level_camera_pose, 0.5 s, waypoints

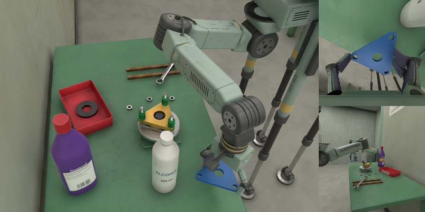R 185 734 431, 0 100 -1, -65 0 76, 104. Base. Camera 816, 1 73 68, 100 -2 0
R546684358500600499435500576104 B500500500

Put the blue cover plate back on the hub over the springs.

R544670384500600500435500576095
